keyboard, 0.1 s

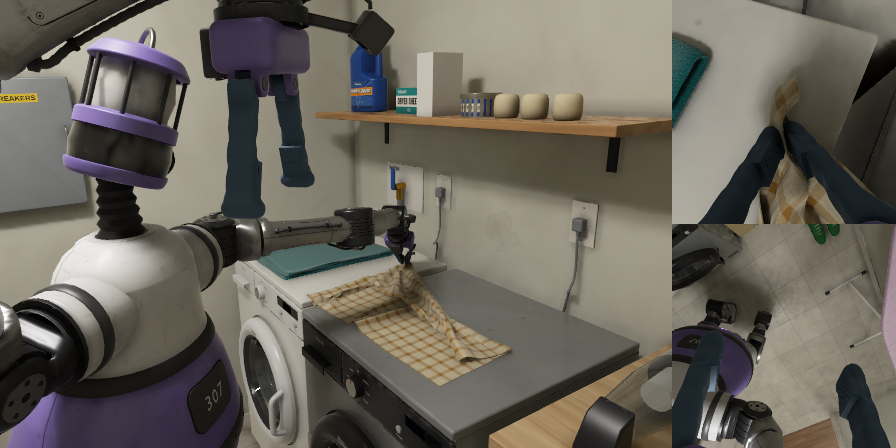R -53 73 392, 0 100 0, -26 0 -97, 100. L 206 542 1529, 22 82 53, 92 0 -39, 2. Camera 582, -1 26 96, 100 3 0

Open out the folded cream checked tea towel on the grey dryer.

L> d3 f5 w2 x1
